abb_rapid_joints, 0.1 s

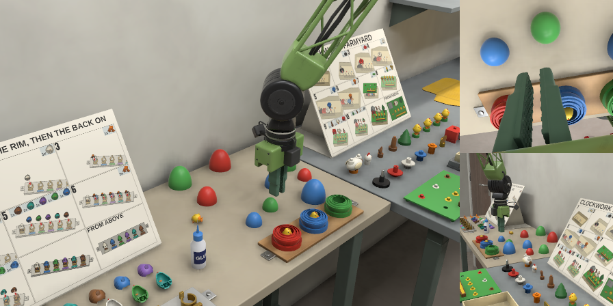R joints -4 34 116 -1 30 35, 753 52 62, 0 -1 -100, -50 -86 1, 10. Torso joints 555. Base. Camera 636 1064 699, 19 -86 -47, -97 -22 1
MoveAbsJ [-4.4,34.3,116.0,-0.7,29.9,35.2], vmax, fine, tool0;
g_MoveTo 10.3;
Set_torso [555.0];
Set_base [0.0,0.0,0.0];

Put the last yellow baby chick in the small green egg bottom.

MoveAbsJ [-5.4,36.9,109.4,-0.5,33.3,33.6], vmax, fine, tool0;
Set_base [0.1,0.1,0.0];
